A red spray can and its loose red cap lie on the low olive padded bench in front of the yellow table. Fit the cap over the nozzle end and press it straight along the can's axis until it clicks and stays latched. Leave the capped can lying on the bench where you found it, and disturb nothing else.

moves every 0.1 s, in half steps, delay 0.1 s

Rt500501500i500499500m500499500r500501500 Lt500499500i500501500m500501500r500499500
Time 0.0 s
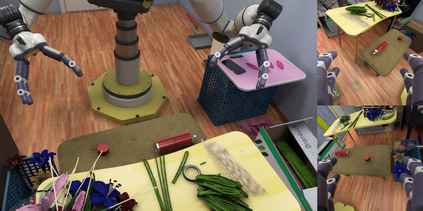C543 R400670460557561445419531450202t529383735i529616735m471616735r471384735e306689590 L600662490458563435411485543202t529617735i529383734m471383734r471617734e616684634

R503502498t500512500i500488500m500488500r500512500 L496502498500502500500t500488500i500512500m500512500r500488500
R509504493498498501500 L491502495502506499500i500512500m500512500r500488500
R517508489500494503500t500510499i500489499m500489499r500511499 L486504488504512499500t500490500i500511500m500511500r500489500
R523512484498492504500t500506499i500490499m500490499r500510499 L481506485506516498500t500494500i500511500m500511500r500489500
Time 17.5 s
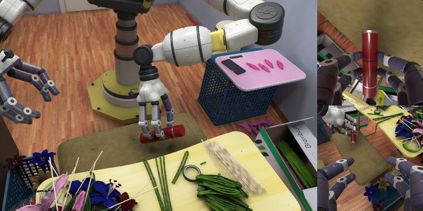C543 R403661421569571483479497402099t530438735i529563735m471562735r471438734e314651537 L516710437523586454539535585040t529532734i529467734m471464734r471535734e605597476

L555514508510470525500
L549516508510470525500
L543516507508470524500
L539516505508472524500
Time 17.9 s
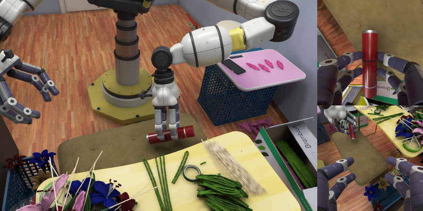C543 R402661421569571483479497402099t530438735i529563735m471562735r471438734e314651537 L527713440516592465513533593040t529532734i529467734m471464734r471535734e622598487

L534520504507472525500
R500500500 L531524504508472527500
L524526502508472527500
L518528501507474525500
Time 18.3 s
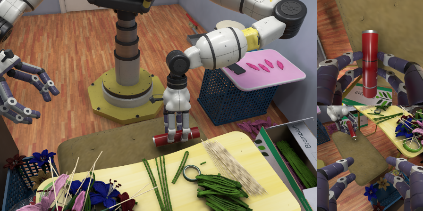C543 R403661421569571483479497402099t530438735i529563735m471562735r471438734e314651537 L533718441505596473487528595040t529532734i529467734m471464734r471535734e635600497

L514528502504476522500
L510526500502482519500
L503520500500490513500
L503518500501494507500
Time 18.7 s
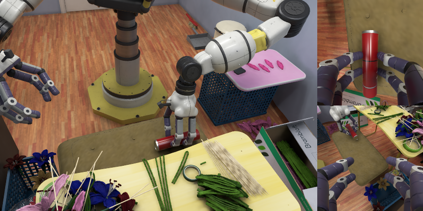C543 R402661421569571483479497402099t530438735i529563735m471562735r471438734e314651537 L535724441495597476468521592040t529532734i529467734m471464734r471535734e641602505

L501516502
L500512500
L500506500
L500502500
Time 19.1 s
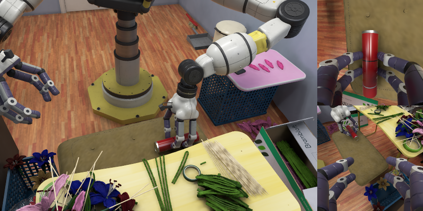C543 R403661421569571484479497402099t530438735i529563735m471562735r471438734e314651537 L535727441493597476466520592040t529532734i529467734m471464734r471535734e642603506

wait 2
Lt500488496i500517495m500518495r500483495
Lt500501500i500501500m500501500r500499500
Lt500502500i500498500m500498500r500502500
Lt500504500i500496500m500496500r500504500
L500502500t500509500i500491500m500492500r500508500
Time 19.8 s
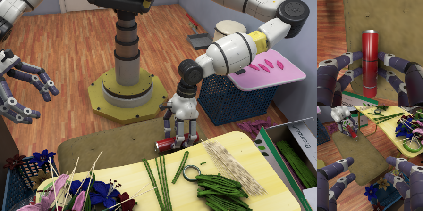C543 R402661421569571484479497402099t530438735i529563735m471562735r471438734e314651537 L535727441493597476466521592045t529535734i529464734m471462735r471537734e642603506

Lt500510500i500490500m500492500r500509500
Lt500506500i500494500m500496500r500505500
Lr500501500
hold
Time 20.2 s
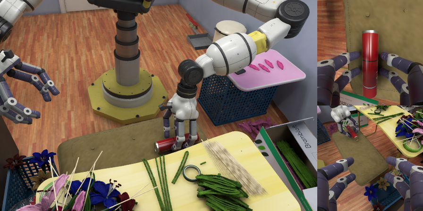C543 R402661421569571484479497402099t530438735i529563735m471562735r471438734e314651537 L535727441493597476466521592064t529545734i529455734m471455735r471544734e642603506

hold
L500496500
L500488503
L502472506
L504454512
L505432516e519470518
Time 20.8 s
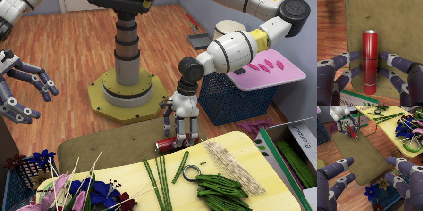C543 R402661421569571484479497402099t530438735i529563735m471562735r471438734e314651537 L536723442493597476466521592064t529545734i529455734m471455735r471544734e643602507

L505412519
L506400521
L506396521
L505404519
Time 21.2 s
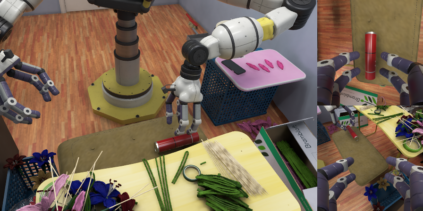C543 R402661421569571484479497402099t530438735i529563735m471562735r471438734e314651537 L537704446493597475466521592064t529545734i529455734m471455735r471544734e648596512

L504414515
L503436510
L501454507e505482504
L501472504e499488498
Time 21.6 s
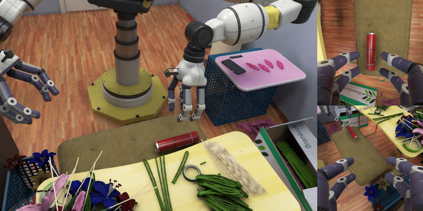C543 R402661421569571483479497402099t530438735i529563735m471562735r471438734e314651537 L538688449493597475466521592064t529545734i529455734m471455735r471544734e651592517

Le496490495
L500498500
hold
hold
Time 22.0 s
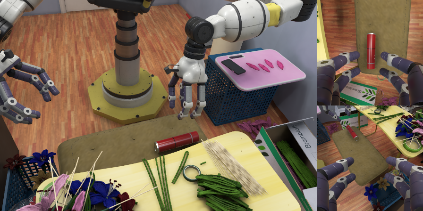C543 R402661421569571484479498402099t530438735i529563735m471562735r471438734e314651537 L538685450493597476466521592064t529545734i529455734m471455735r471544734e651589516

hold
hold
hold
hold
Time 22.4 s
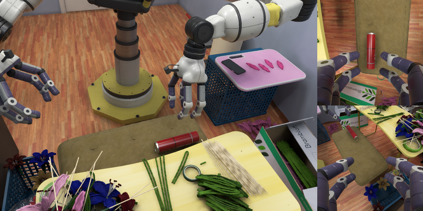C543 R402661421569571484479497402099t530438735i529563735m471562735r471438734e314651537 L538685450493597476466521592064t529545734i529455734m471455735r471544734e651589516

hold
hold
hold
hold
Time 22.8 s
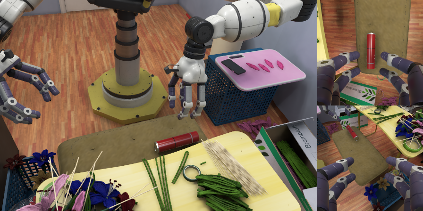C543 R402661421569571484479497402099t530438735i529563735m471562735r471438734e314651537 L538685450493597476466521592064t529545734i529455734m471455735r471544734e651589516

done
